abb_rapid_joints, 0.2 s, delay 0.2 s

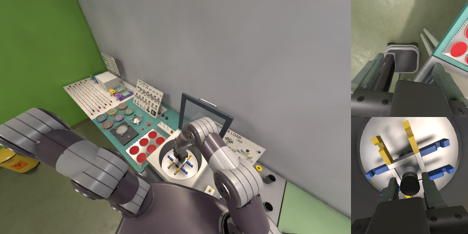R joints -42 47 25 88 0 20 -99, 362 82 951, 0 0 -100, 64 77 0, 46. L joints 82 10 36 113 0 20 -2, 102 485 1067, 0 1 -100, 98 -18 0, 94. Torso joints 869. Base. Camera 18 24 1745, 66 18 -73, 26 -97 0
T_ROB_R: MoveAbsJ [-41.7,46.9,25.1,87.8,0.2,20.0,-99.0], vmax, fine, tool0;
T_ROB_R: g_MoveTo 46.1;
T_ROB_L: MoveAbsJ [82.0,10.3,36.3,112.9,-0.2,19.9,-2.1], vmax, fine, tool0;
T_ROB_L: g_MoveTo 94.0;
Set_torso [869.1];
Set_base [0.0,0.0,0.0];

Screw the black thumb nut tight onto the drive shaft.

T_ROB_R: MoveAbsJ [-41.7,46.7,25.6,87.4,-0.1,20.2,-148.4], vmax, fine, tool0;
Set_base [-0.2,0.0,0.0];
